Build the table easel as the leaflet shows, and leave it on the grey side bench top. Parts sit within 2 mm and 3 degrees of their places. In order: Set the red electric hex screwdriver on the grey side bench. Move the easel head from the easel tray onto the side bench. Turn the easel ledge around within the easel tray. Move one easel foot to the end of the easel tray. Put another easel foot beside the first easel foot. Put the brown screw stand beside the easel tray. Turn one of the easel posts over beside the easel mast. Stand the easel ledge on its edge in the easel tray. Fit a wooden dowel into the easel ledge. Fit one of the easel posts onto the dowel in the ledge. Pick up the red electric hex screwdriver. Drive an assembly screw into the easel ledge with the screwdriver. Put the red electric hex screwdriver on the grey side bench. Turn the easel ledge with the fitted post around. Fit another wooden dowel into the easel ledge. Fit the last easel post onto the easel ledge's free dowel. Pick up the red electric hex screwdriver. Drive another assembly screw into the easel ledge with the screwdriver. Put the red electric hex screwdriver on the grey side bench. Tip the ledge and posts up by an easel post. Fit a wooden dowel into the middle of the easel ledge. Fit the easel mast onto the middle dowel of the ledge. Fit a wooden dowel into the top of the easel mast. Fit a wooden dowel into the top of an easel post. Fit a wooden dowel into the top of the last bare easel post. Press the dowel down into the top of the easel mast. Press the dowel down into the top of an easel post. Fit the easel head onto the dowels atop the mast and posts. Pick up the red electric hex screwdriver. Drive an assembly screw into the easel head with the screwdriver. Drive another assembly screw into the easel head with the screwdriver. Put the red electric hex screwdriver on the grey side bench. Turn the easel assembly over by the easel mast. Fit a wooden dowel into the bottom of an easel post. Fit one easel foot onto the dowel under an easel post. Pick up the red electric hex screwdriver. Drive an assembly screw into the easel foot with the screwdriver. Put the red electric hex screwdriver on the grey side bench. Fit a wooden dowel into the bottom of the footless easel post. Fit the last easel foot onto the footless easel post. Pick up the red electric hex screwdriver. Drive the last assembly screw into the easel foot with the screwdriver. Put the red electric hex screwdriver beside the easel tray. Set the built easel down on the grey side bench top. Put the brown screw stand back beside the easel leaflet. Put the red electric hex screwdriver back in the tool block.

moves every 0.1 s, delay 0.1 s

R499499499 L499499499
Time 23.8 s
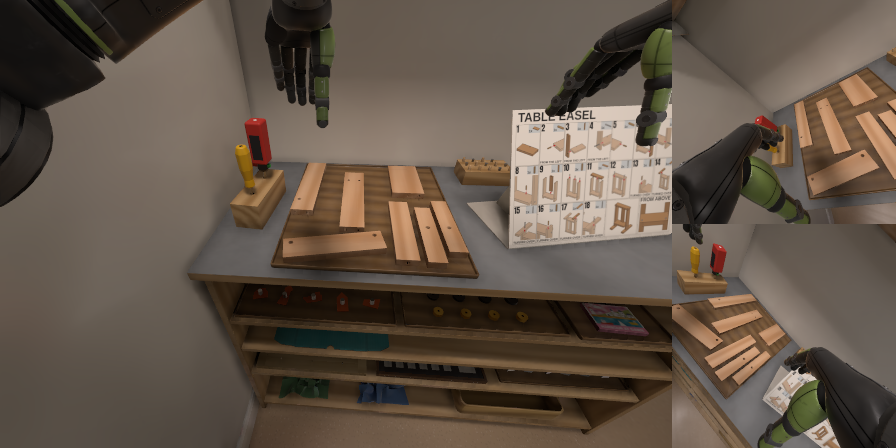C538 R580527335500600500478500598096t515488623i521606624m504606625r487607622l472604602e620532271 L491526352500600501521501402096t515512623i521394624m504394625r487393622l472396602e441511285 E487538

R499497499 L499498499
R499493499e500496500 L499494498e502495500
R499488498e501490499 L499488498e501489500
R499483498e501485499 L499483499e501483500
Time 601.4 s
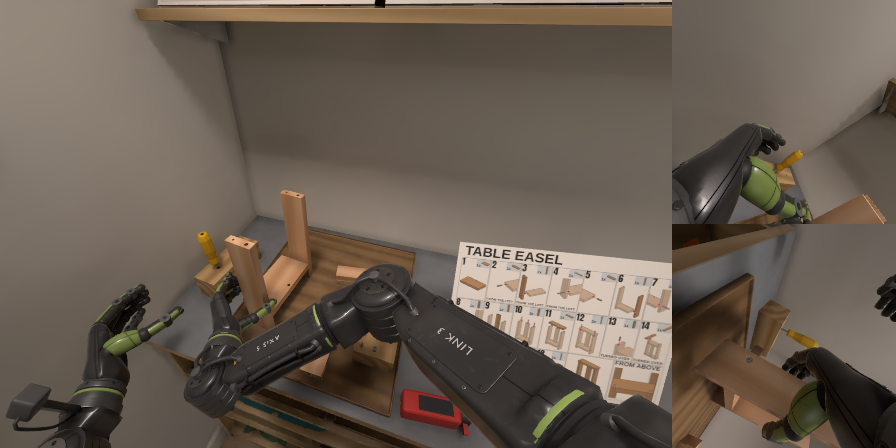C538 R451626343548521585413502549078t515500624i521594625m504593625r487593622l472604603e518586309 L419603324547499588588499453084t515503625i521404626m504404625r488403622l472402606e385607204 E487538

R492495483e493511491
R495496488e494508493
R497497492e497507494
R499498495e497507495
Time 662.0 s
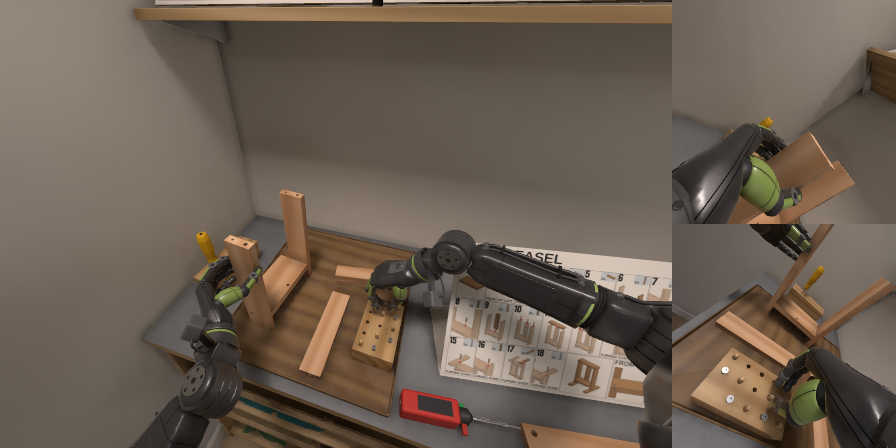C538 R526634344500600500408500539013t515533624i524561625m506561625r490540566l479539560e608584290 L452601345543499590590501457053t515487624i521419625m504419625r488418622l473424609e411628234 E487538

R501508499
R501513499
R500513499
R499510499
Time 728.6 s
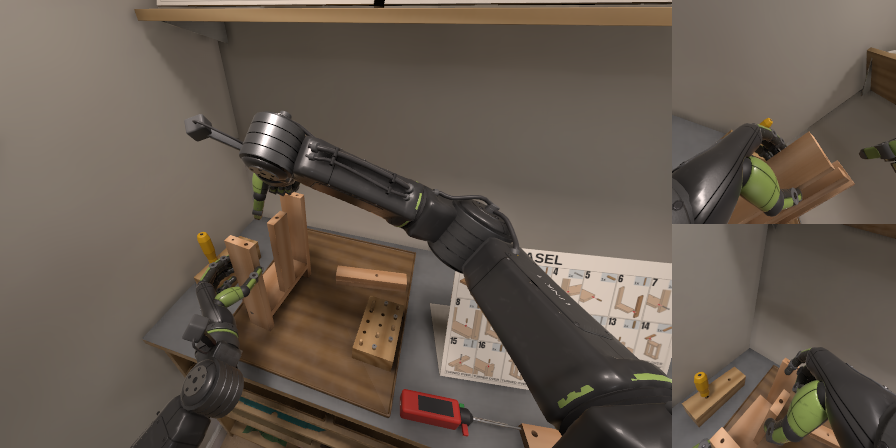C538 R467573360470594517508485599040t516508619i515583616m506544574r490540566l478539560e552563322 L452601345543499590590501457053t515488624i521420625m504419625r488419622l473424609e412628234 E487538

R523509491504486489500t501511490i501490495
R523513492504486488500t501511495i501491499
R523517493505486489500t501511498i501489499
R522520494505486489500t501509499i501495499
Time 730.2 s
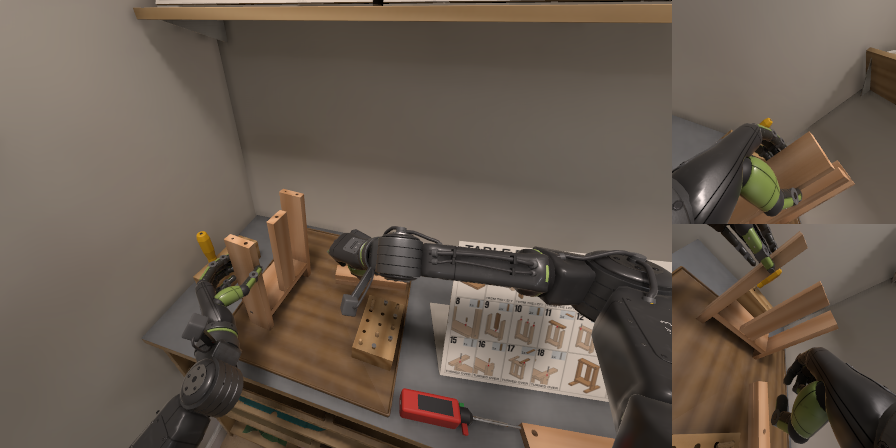C538 R509618354514590541421486559007t518531606i518563608m506544574r490540566l479539560e598576304 L452601345543499590590501457053t515488624i521420625m504419625r488419622l473424609e412628234 E487538

R523530497505486489500
R521528497504487490500
R518523497503490492500
R513516498503493494500
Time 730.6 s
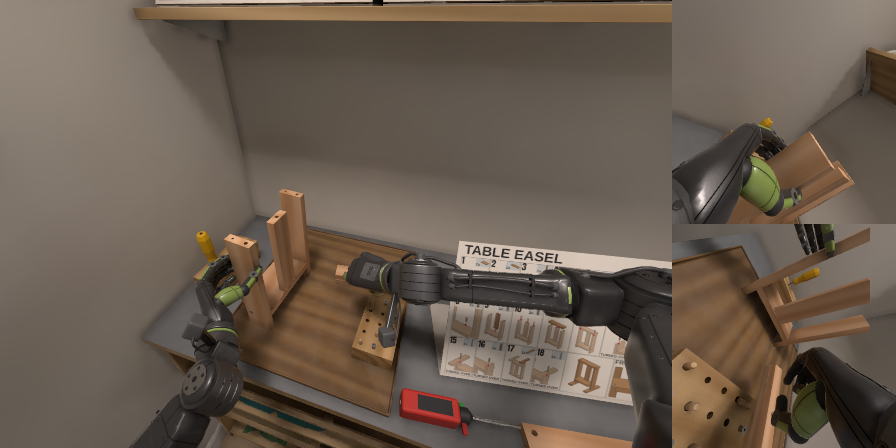C538 R518631353519584550409496541007t518531606i518563608m506544574r490540566l479539560e604576298 L452601345543499590590501457053t515488624i521420625m504419625r488419622l473424609e412628235 E487538

R508510498502495496500
R504505499501497498500
R502502499
hold
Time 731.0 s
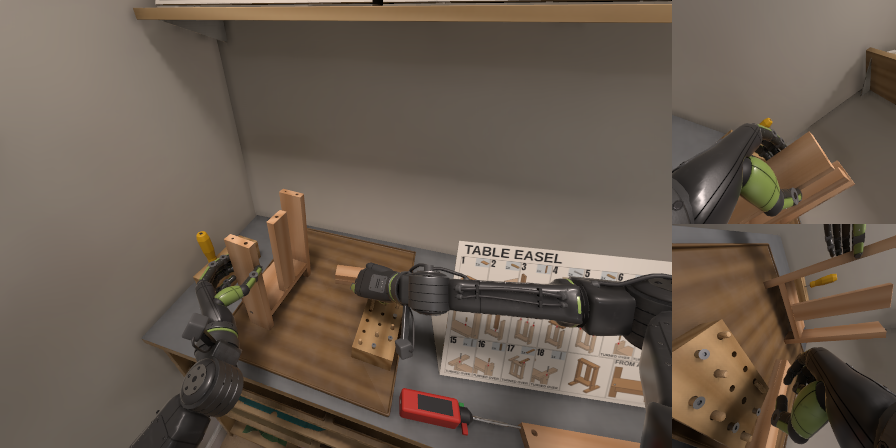C538 R522635353520582554406500535007t518531606i518563608m506544574r490540566l479539560e605577297 L452601345543499590590501457053t515488624i521420625m504419625r488419622l473424609e412628235 E487538

hold
hold
hold
hold
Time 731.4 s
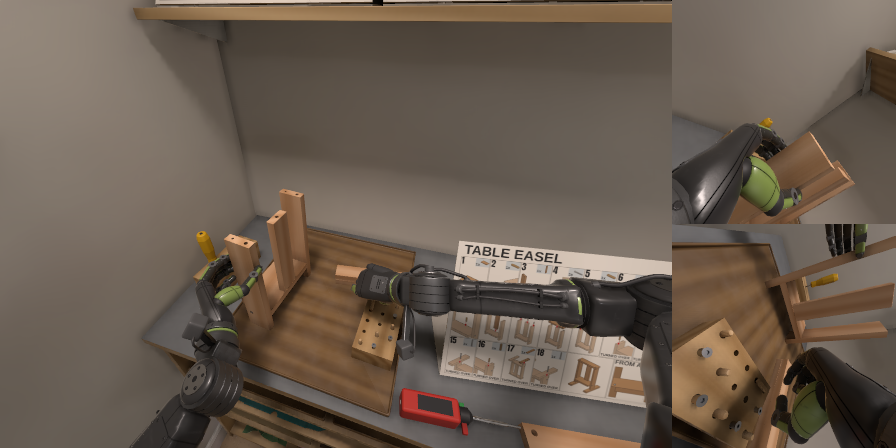C538 R522635353520582553407500536007t518531606i518563608m506544574r490540566l479539560e606577297 L452601345543499590590501457053t515488624i521420625m504419625r488419622l473424609e412628235 E487538

hold
R498499499
hold
hold
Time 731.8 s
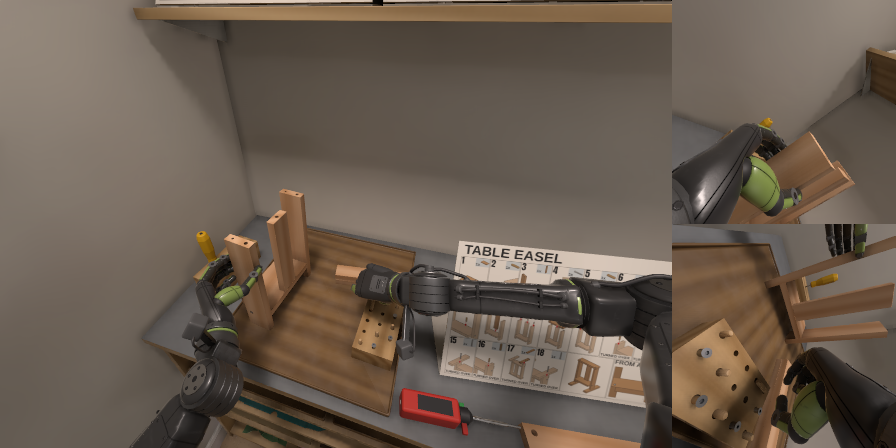C538 R521635353520582553407500535007t518531606i518563608m506544574r490540566l479539560e605577297 L452601345543499590590501457053t515488624i521420625m504419625r488419622l473424609e412628235 E487538

Lt503447480i499531491m501517496
hold
hold
hold
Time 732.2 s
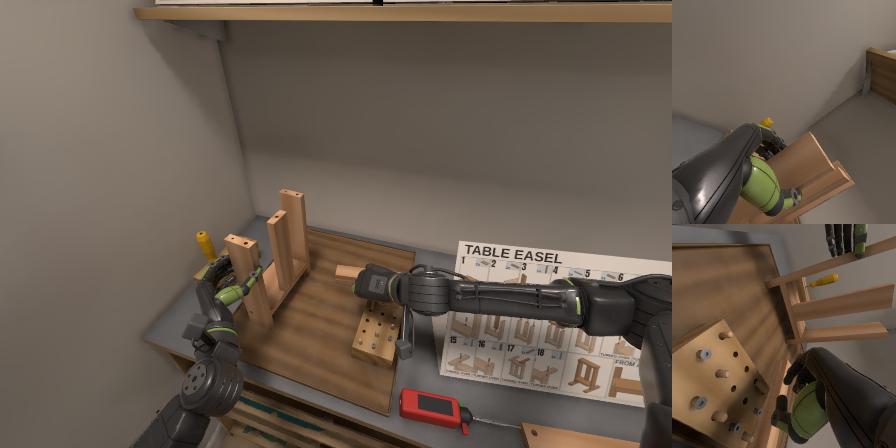C538 R521635353520582553407500536007t518531606i518563608m506544574r490540566l479539560e605577297 L452601345543499590590501457053t515488624i521420625m505419625r488419622l473424609e412628235 E487538

R499506498500498500500
R499512496500497499500
R499514495501497499500e499503500
R499512496501497500500
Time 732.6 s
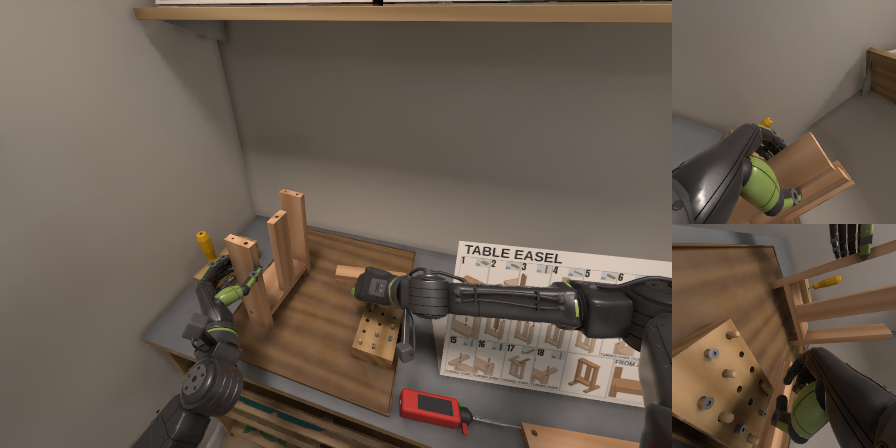C538 R521639352519582554406500533007t518531606i518563608m506544574r490540566l479539560e605578297 L452601345543499590590501457053t515488624i522420625m505419625r488419622l473424609e412628235 E487538

R499509497
R499507498
R499505499
R500504500
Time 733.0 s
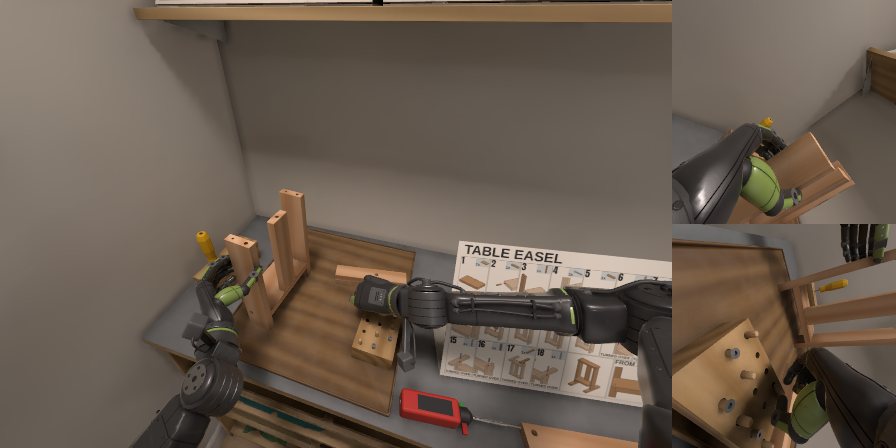C538 R521643352518582555405500531007t518531606i518563608m506544574r490540566l479539560e605580296 L452601345543499590590501457053t515488624i522420625m505419625r488419622l473424609e412628235 E487538

hold
hold
hold
R499499499
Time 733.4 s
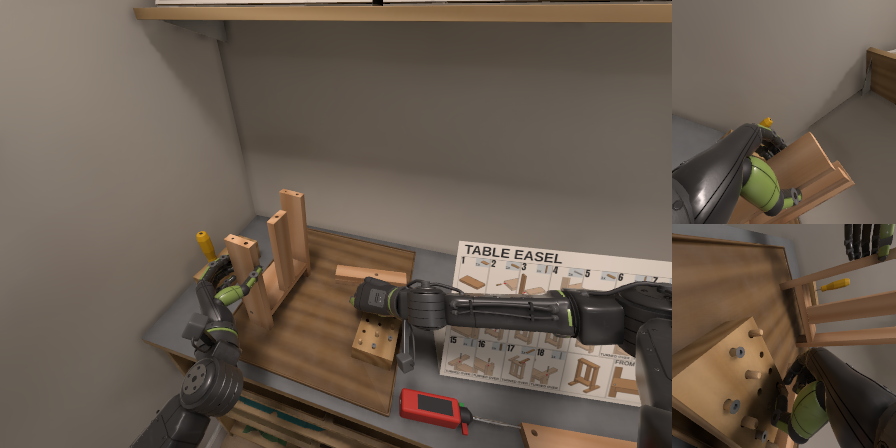C538 R521644352518582555405500531007t518531606i518563608m506544574r490540566l479539560e604580296 L452601345543499590590501457053t515488624i521420625m505419625r488419622l473424609e412628235 E487538

hold
R500500499
R500500499
R500500499
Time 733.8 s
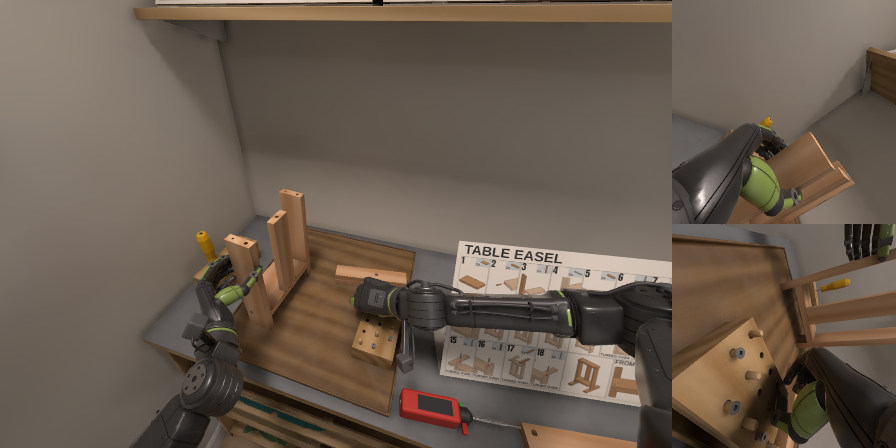C538 R521645352518582555405500531007t518531606i518563608m506544574r490540566l479539560e604580296 L452601345543499590590501457053t515488624i522420625m505419625r488419622l473424609e412628235 E487538

R499501499
hold
R500501499
hold
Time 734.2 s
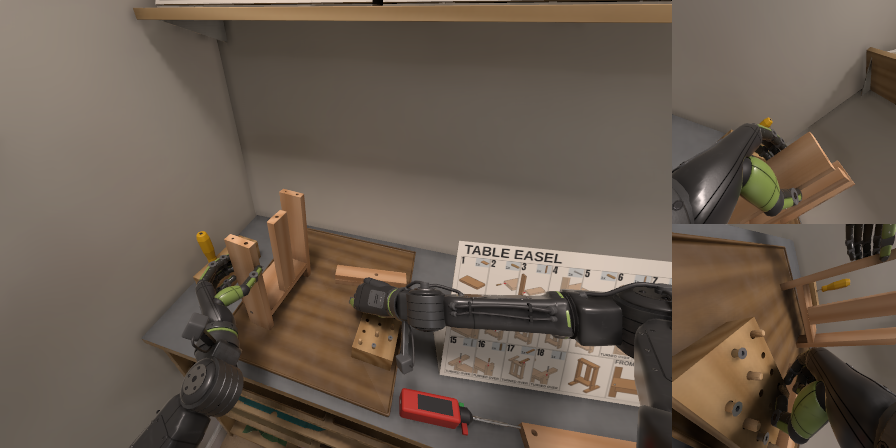C538 R521645352518582555405500531007t517531606i518563608m506544574r490540566l479539560e604580296 L452601345543499590590501457053t515488624i522420625m505419625r488419622l473424609e412628235 E487538

hold
R500500499
hold
hold
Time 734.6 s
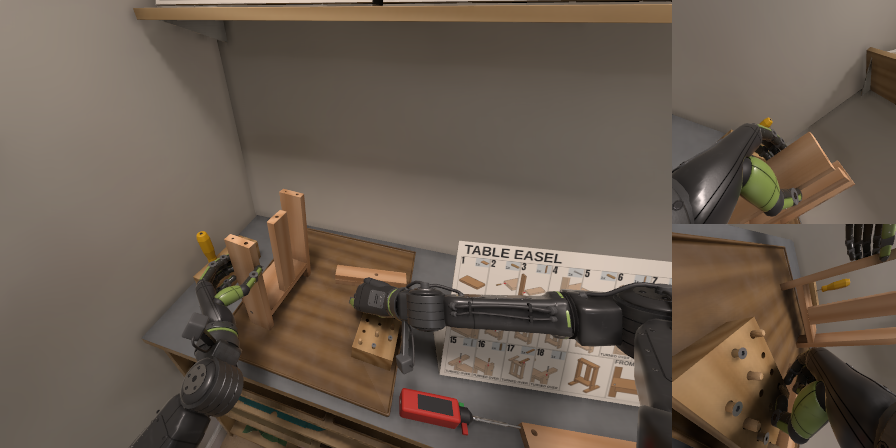C538 R521645352518582555405500531007t517531606i518563608m506544574r490540566l479539560e604580296 L452601345543499590590501457053t515488624i522420625m505419625r488419622l473424609e412628235 E487538

hold
hold
hold
Rt500502500i500498500
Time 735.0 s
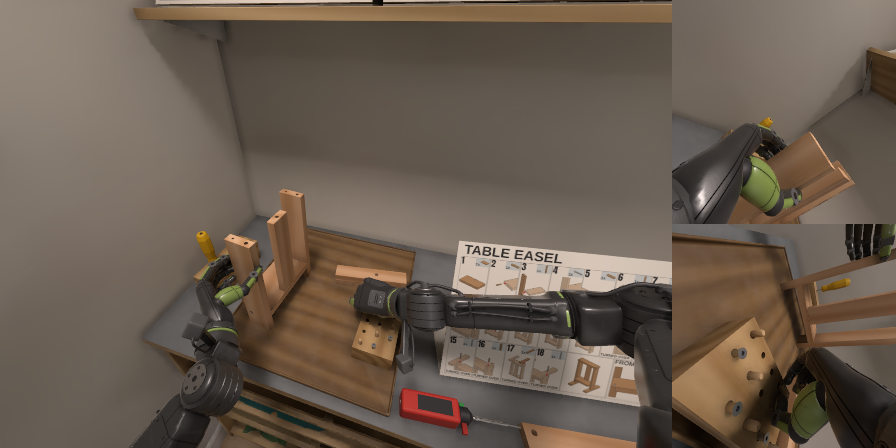C538 R521645352518582555405500531007t517531606i518563608m506544574r490540566l479539560e604580296 L452601345543499590590501457053t515488624i522420625m505419625r488419622l473424609e412628235 E487538

Rt500505500i500495500
hold
Ri500495500
Ri500495500
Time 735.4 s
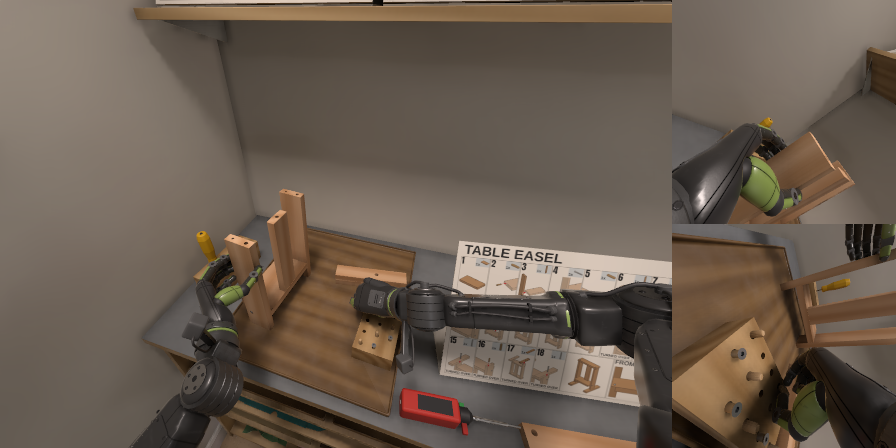C538 R521645352518582555405500531001t517536606i518559608m506544574r490540566l479539560e604580297 L452601345543499590590501457053t515488624i522420625m505419625r488419622l473424609e412628235 E487538

R501501499t500501500
Rt500497500i500495500
R501500499t500499500i500499500
Rt501502498i501497498m500500498r500500498l500500498
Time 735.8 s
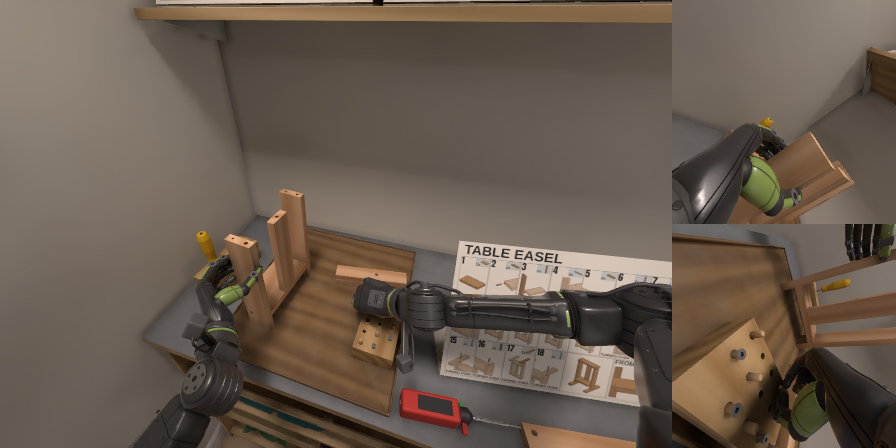C538 R521645352518582555405500531000t517535606i519555608m506544574r490540566l479539560e604580297 L452601345543499590590501457053t515488624i521420625m505419625r488419622l473424609e412628235 E487538

Rt501504498i501497498m500500497r500500497l501500497
R501501499m500500497
Rt500504499i500496499m500500497r500500497l501501497
Rm500500497r500500497
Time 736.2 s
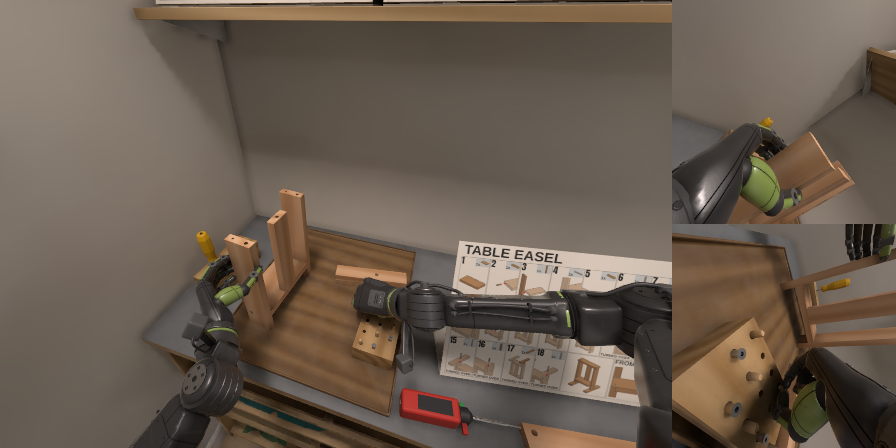C538 R521645352518582555405500531000t518536605i519555607m506544571r490540563l479539557e604580297 L452601345543499590590501457053t515488624i522420625m505419625r488419622l473424609e412628235 E487538

R501500499m500500497r500500497l500500498
Rm500500497r500500497l500500498
Ri501496498m500500497l500500498
Rm500500497r500501497l500501498 Lt504447480m499517496
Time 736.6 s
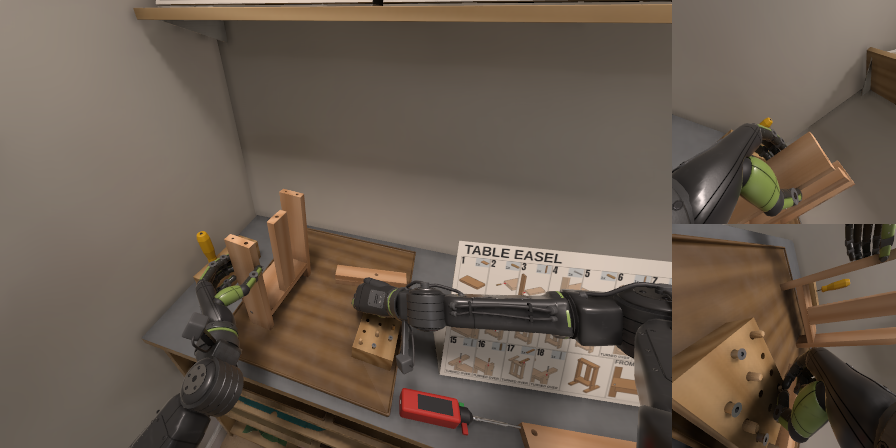C538 R521645352518582555405500531000t517537606i519555608m507544567r491540559l479540554e604580296 L452601345543499590590501457053t515488624i521420625m505419625r488419622l473424609e412628235 E487538

hold
Rm500501497l500501499
Rr499501499l500501499
hold
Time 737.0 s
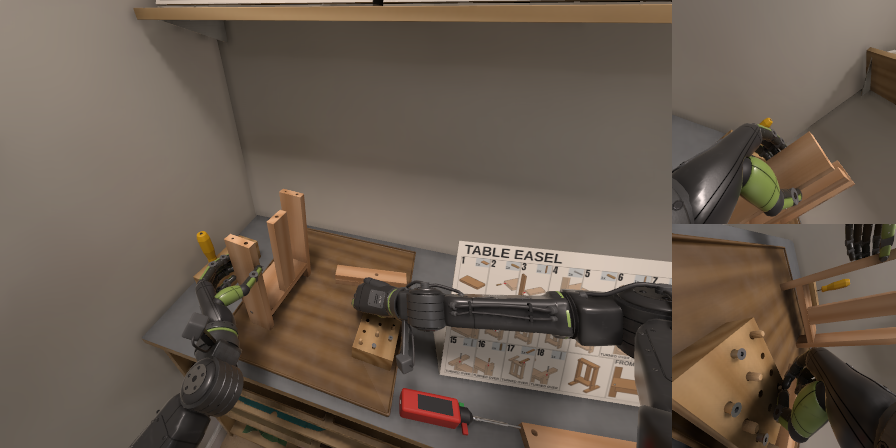C538 R521645352518582555405500531000t518537606i519555608m507544564r491541557l479541552e604580296 L452601345543499590590501457053t515488624i521420625m504419625r488419622l473424609e412628235 E487538

hold
Rr500501499
R500500499
R500497499
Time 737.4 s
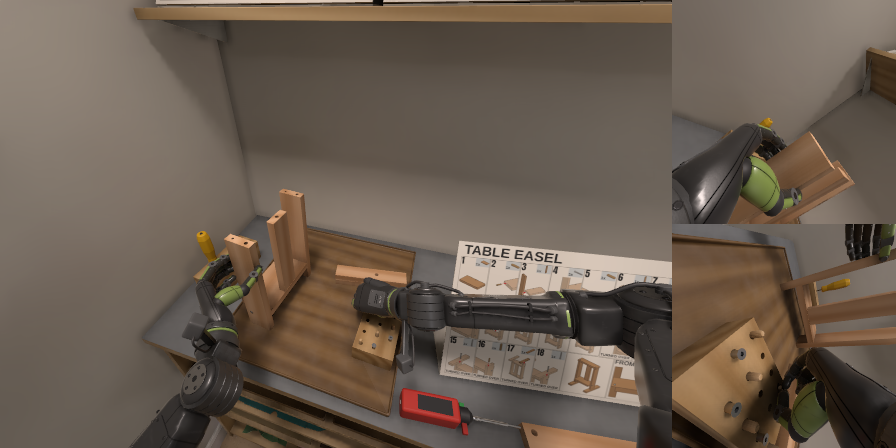C538 R521645352518582555405500531000t518537606i519555608m507545563r490542556l478542551e604580297 L452601345543499590590501457053t515488624i521420625m504419625r488419622l473424609e412628235 E487538

R500493499
R500490500t500502499i500498499
R500489500t501501499i500499499m500500502r500500502l500500501
R500490499m500499503l501499502
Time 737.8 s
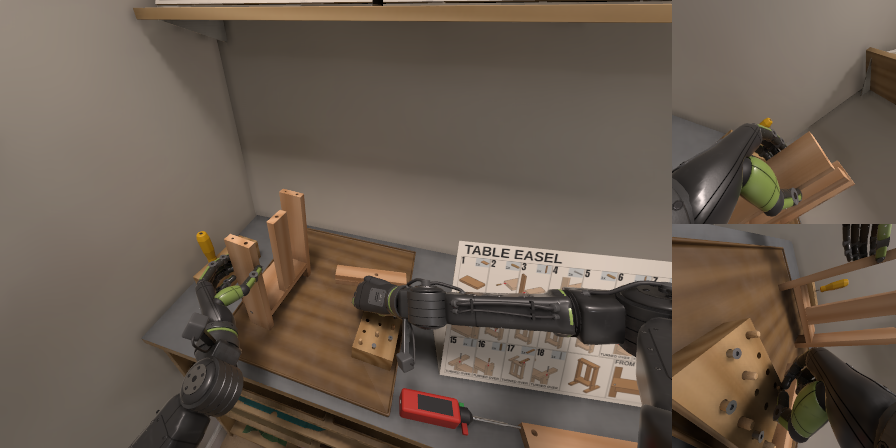C538 R521642352518582555405500531000t517536606i519555608m507545563r490542556l478542551e605579296 L452601345543499590590501457053t515488624i521420625m504419625r488419622l473424609e412628235 E487538

R500490499t500502499i500498499m500499504r500499503l501499503
R499490499
R499490499
R500492499m500500501r500500501
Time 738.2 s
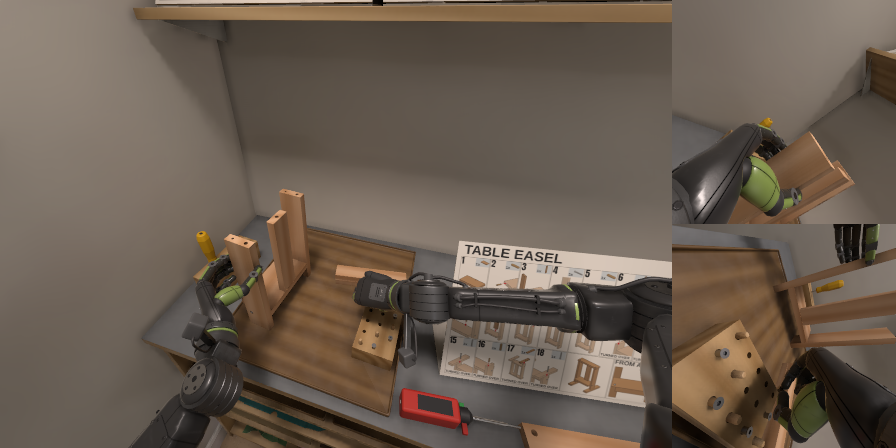C538 R521638352518582555405500531000t518537606i519555607m507544567r490541560l479541554e605577296 L452601345543499590590501457053t515488624i521420625m504419625r488419622l473424609e412628235 E487538

R500493500
hold
hold
hold
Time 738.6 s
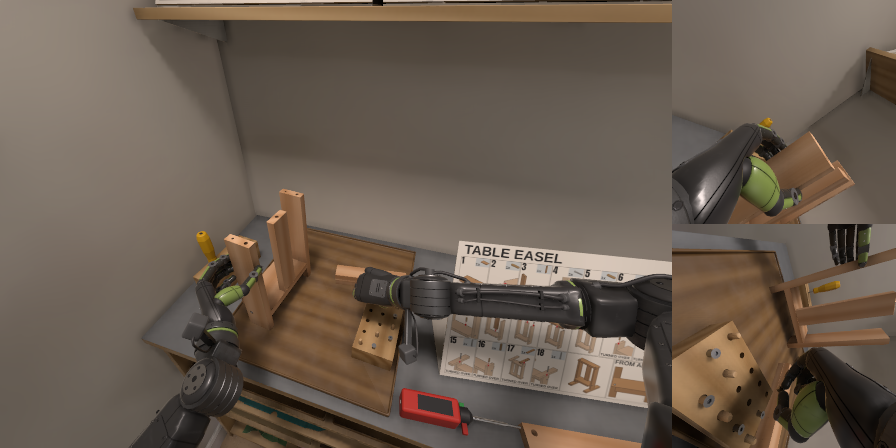C538 R521636352518582555405500531000t518537606i519555607m507544568r490542560l479541554e606576297 L452601345543499590590501457053t515488624i521420625m504419625r488419622l473424609e412628235 E487538

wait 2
R494492500498504505500
R489485502495507510500
R486482502494509512500
R485481503494510514500
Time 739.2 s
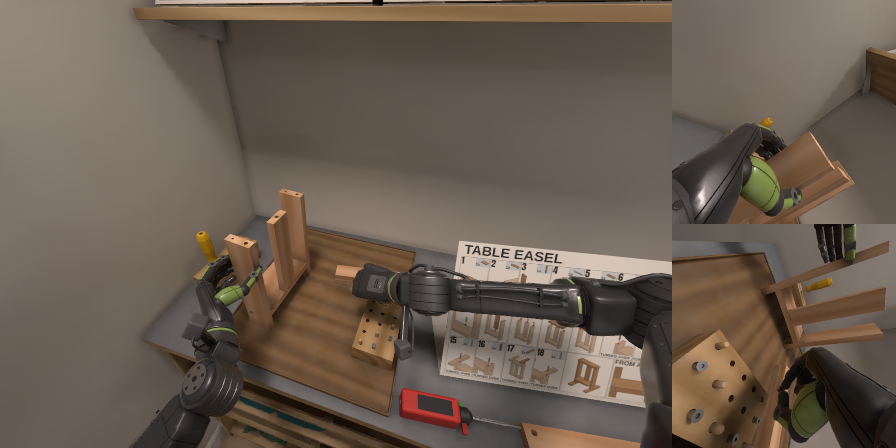C538 R518633352513586550408493538000t518537606i519555607m507544568r490542560l479541554e605576297 L452601345543499590590501457053t515488624i521420625m504419625r488419622l473424609e412628235 E487538

R485481503494510514500
R485481503493510514500
R485481503493510514500
R485481503494510514500
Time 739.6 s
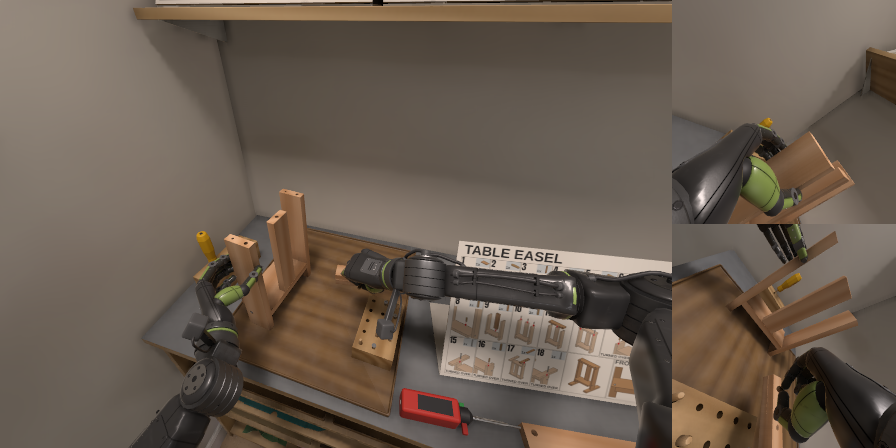C538 R511625354501592539418478553000t518537606i519555608m507544568r490542560l479541554e603577299 L452601345543499590590501457053t515488624i521420625m504419625r488419622l473424609e412628235 E487538

R485481503494510514500e495499505
R485481502494510514500e494501505
R486481503494510514500
R486482502493510514500
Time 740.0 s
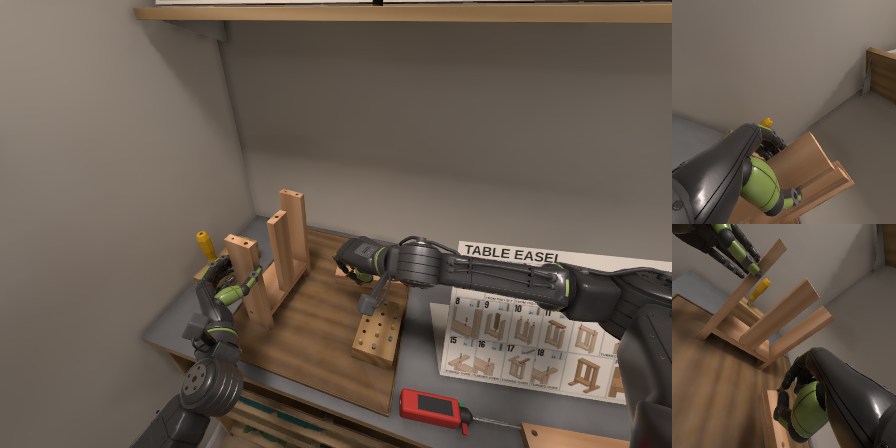C538 R504617355487594531433468567000t518537606i519555608m507544568r490542560l479541554e600578301 L452601345543499590590501457053t515488624i521420625m504419625r488419622l473424609e412628235 E487538

R485482502494510514500
R486482503494510514500
R485481503494510514500
R486482502494510514500
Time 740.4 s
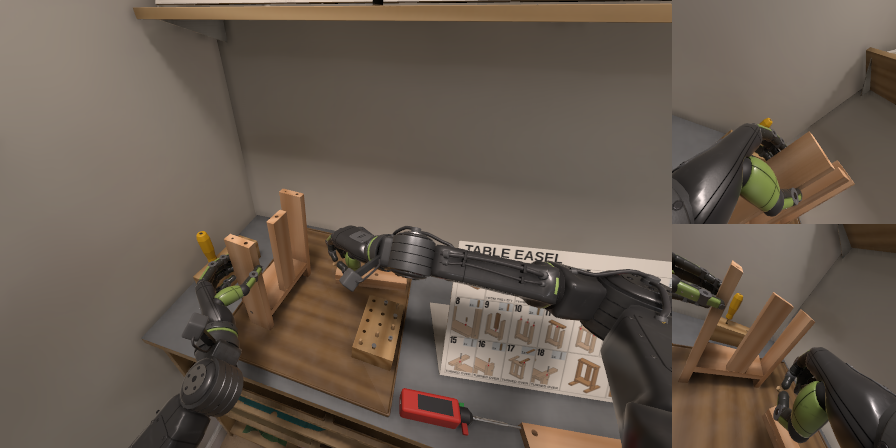C538 R497609356470592525452463579000t518537606i519555608m507544568r490542560l479541554e597581303 L452601345543499590590501457053t515488624i521420625m504419625r488419622l473424609e412628235 E487538

R485483501494509514500
R486482502494510514500
R485482502493510514500
R485483502493510514500e486506506
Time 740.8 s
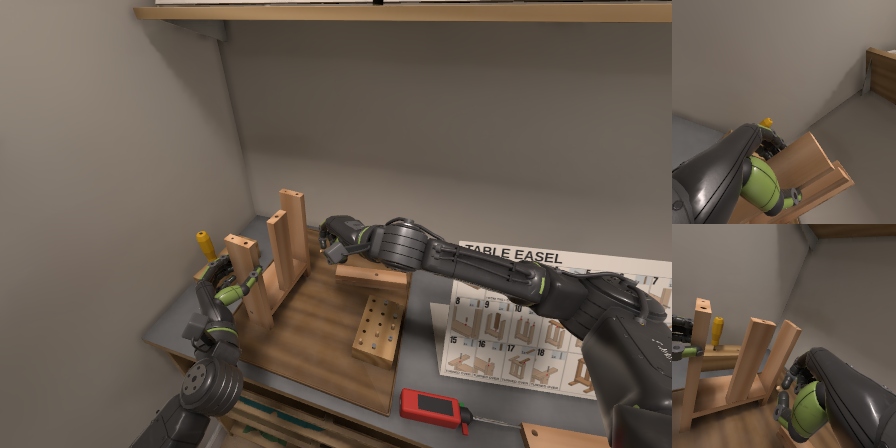C538 R490601357455586522473463589000t518537606i519555608m507544568r490542560l479541554e591585305 L452601345543499590590501457053t515488624i521420625m504419625r488419622l473424609e412628235 E487538

R485482502494510514500
R485481502494510514500
R485484502494510514500
R485484503494510514500
